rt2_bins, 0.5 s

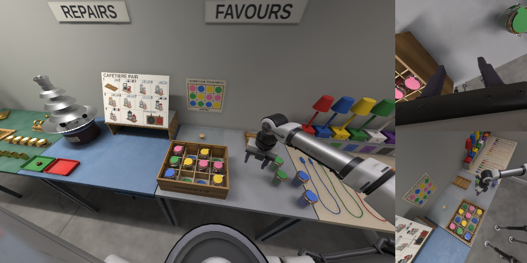R 658 -111 909, 0 0 -100, -15 -99 0, 62. Base. Camera 249 26 1413, 70 23 -67, 31 -95 0

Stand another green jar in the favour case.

0 142 43 117 127 128 186 105 128 128 128
